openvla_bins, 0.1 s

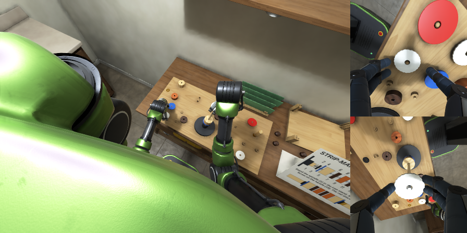R 218 -51 665, -5 35 94, -71 65 -28, 51, tips 0 -34 145, 12 33 147, -12 35 147. L -70 -24 947, 10 40 91, 0 -91 40, 67, tips 0 43 145, 12 -41 147, -12 -41 147. Base. Camera 911, 0 -40 -91

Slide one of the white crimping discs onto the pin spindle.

128 130 132 131 125 129 72 128 128 128 128 128 128 128 128 128 128 128 128 128 128 128 136 128 128 128 128 128 128 128 128 128 128 128 128
